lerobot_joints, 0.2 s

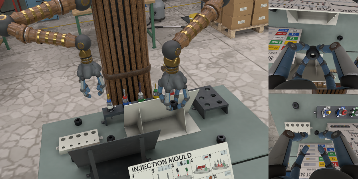R joints 70 88 -110 138 73 -77 25, 450 -281 1127, 0 1 -100, 70 71 1, 58, tips 0 -39 179, 39 0 179, 0 39 179, -39 0 179. L joints 27 93 -109 91 91 -71 21, 722 76 1127, 1 0 -100, -74 67 -1, 41, tips 0 30 178, 32 0 178, 0 -31 178, -29 0 177. Torso joints 559. Base. Camera 1718 -282 1884, -84 15 -53, 23 97 -10
{"right_j1.pos": 69.8, "right_j2.pos": 88.3, "right_j3.pos": -110.1, "right_j4.pos": 138.2, "right_j5.pos": 73.3, "right_j6.pos": -77.5, "right_j7.pos": 25.2, "right_grip.pos": 30, "right_thumb_x.pos": 0.0, "right_thumb_y.pos": -38.7, "right_thumb_z.pos": 178.9, "right_index_x.pos": 38.7, "right_index_y.pos": 0.2, "right_index_z.pos": 179.1, "right_middle_x.pos": -0.2, "right_middle_y.pos": 38.6, "right_middle_z.pos": 178.9, "right_ring_x.pos": -39.0, "right_ring_y.pos": -0.2, "right_ring_z.pos": 179.2, "left_j1.pos": 26.7, "left_j2.pos": 92.5, "left_j3.pos": -108.6, "left_j4.pos": 90.5, "left_j5.pos": 91.5, "left_j6.pos": -71.0, "left_j7.pos": 21.3, "left_grip.pos": 21, "left_thumb_x.pos": 0.0, "left_thumb_y.pos": 29.6, "left_thumb_z.pos": 178.1, "left_index_x.pos": 31.6, "left_index_y.pos": 0.1, "left_index_z.pos": 177.6, "left_middle_x.pos": -0.5, "left_middle_y.pos": -31.2, "left_middle_z.pos": 177.8, "left_ring_x.pos": -29.4, "left_ring_y.pos": 0.4, "left_ring_z.pos": 176.8, "t1.pos": 559.1, "forward.pos": 0.0, "left.pos": 0.0, "turn_left.pos": 0.0}

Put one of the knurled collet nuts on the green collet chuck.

{"right_j1.pos": 69.8, "right_j2.pos": 88.4, "right_j3.pos": -110.1, "right_j4.pos": 138.2, "right_j5.pos": 73.3, "right_j6.pos": -77.5, "right_j7.pos": 25.2, "right_grip.pos": 29, "right_thumb_x.pos": 0.0, "right_thumb_y.pos": -38.7, "right_thumb_z.pos": 179.6, "right_index_x.pos": 38.8, "right_index_y.pos": 0.2, "right_index_z.pos": 179.1, "right_middle_x.pos": -0.2, "right_middle_y.pos": 38.5, "right_middle_z.pos": 179.3, "right_ring_x.pos": -39.1, "right_ring_y.pos": -0.2, "right_ring_z.pos": 179.1, "left_j1.pos": 28.2, "left_j2.pos": 93.8, "left_j3.pos": -109.2, "left_j4.pos": 98.9, "left_j5.pos": 90.6, "left_j6.pos": -70.4, "left_j7.pos": 32.0, "left_grip.pos": 13, "left_thumb_x.pos": 0.0, "left_thumb_y.pos": 15.6, "left_thumb_z.pos": 171.1, "left_index_x.pos": 11.7, "left_index_y.pos": 0.9, "left_index_z.pos": 167.7, "left_middle_x.pos": 1.4, "left_middle_y.pos": -11.2, "left_middle_z.pos": 167.8, "left_ring_x.pos": -12.6, "left_ring_y.pos": 0.3, "left_ring_z.pos": 168.1, "t1.pos": 558.8, "forward.pos": 0.1, "left.pos": 0.0, "turn_left.pos": 0.0}
